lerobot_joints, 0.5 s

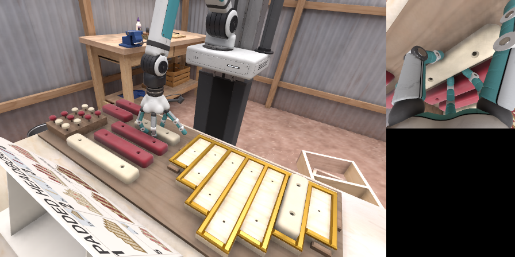R joints 3 38 124 0 18 -3, 470 -22 40, 0 0 -100, 100 -2 0, 55, tips 0 -36 147, 112 -37 129, 21 29 147, -21 28 147, -113 -37 129. Torso joints 718. Base. Camera 961 424 474, -73 -41 -54, -54 84 9
{"j1.pos": 3.4, "j2.pos": 37.8, "j3.pos": 124.0, "j4.pos": 0.1, "j5.pos": 18.1, "j6.pos": -2.6, "grip.pos": 35, "thumb_x.pos": 0.0, "thumb_y.pos": -35.7, "thumb_z.pos": 146.6, "index_x.pos": 112.4, "index_y.pos": -36.8, "index_z.pos": 129.1, "middle_x.pos": 21.1, "middle_y.pos": 28.7, "middle_z.pos": 146.9, "ring_x.pos": -20.8, "ring_y.pos": 28.5, "ring_z.pos": 147.2, "little_x.pos": -112.5, "little_y.pos": -36.7, "little_z.pos": 129.3, "t1.pos": 718.0, "forward.pos": 0.0, "left.pos": 0.0, "turn_left.pos": 0.0}

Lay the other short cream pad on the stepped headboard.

{"j1.pos": 3.4, "j2.pos": 37.8, "j3.pos": 124.0, "j4.pos": 0.1, "j5.pos": 18.1, "j6.pos": -2.6, "grip.pos": 23, "thumb_x.pos": 0.0, "thumb_y.pos": -26.6, "thumb_z.pos": 143.5, "index_x.pos": 102.3, "index_y.pos": -33.1, "index_z.pos": 137.9, "middle_x.pos": 16.0, "middle_y.pos": 21.6, "middle_z.pos": 143.8, "ring_x.pos": -15.1, "ring_y.pos": 20.2, "ring_z.pos": 143.8, "little_x.pos": -102.1, "little_y.pos": -33.1, "little_z.pos": 138.4, "t1.pos": 718.0, "forward.pos": -0.1, "left.pos": -0.1, "turn_left.pos": 0.0}
